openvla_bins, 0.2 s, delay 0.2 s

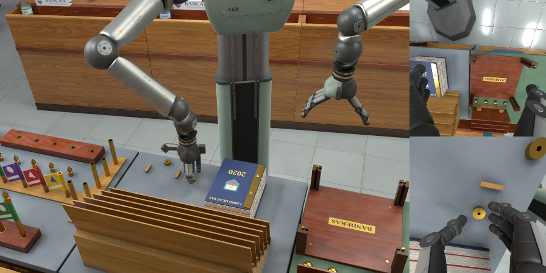R -47 134 1654, 7 78 62, 6 -62 78, 38, tips 0 -29 145, 23 27 146, 0 27 147, -23 27 146. L 397 -58 1421, 3 77 64, 94 20 -28, 126, tips 0 93 134, 23 -90 136, 0 -91 136, -23 -91 136. Base. Camera 1165, -6 -78 -62

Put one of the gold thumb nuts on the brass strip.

128 129 130 128 128 128 76 128 128 128 128 128 128 128 128 128 128 128 128 128 128 128 128 128 128 255 128 128 128 128 128 128 128 128 128 128 128 128 128 128 128
